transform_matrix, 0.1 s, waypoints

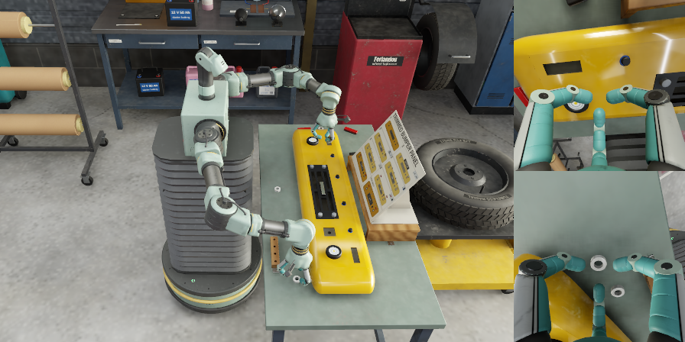R 378 -589 24, 0 0 -100, -51 86 0, 44, tips 0 -30 133, 26 15 132, -26 14 132. L 553 116 128, 0 0 -100, 42 -91 0, 23, tips 0 19 132, 17 -10 133, -17 -10 132. Base. Camera 202 -1589 1382, 2 76 -65, 100 -1 2
right matrix: -0.860 -0.511 -0.002 0.378 -0.511 0.860 0.000 -0.589 0.002 0.001 -1.000 0.024; gripper: 0.044; thumb: 0.000 -0.030 0.133; index: 0.026 0.015 0.132; middle: -0.026 0.014 0.132
left matrix: 0.907 0.422 -0.005 0.553 0.422 -0.907 0.000 0.116 -0.004 -0.002 -1.000 0.128; gripper: 0.023; thumb: 0.000 0.019 0.132; index: 0.017 -0.010 0.133; middle: -0.017 -0.010 0.132
base: 0.000 0.000 0.000

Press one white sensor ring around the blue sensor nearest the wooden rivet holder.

right matrix: -0.859 -0.511 -0.001 0.378 -0.511 0.859 -0.004 -0.589 0.003 -0.003 -1.000 0.019; gripper: 0.043
left matrix: 0.906 0.424 0.002 0.552 0.424 -0.906 0.004 0.116 0.003 -0.003 -1.000 0.127; gripper: 0.024; middle: -0.017 -0.009 0.132
base: 0.000 0.000 0.001
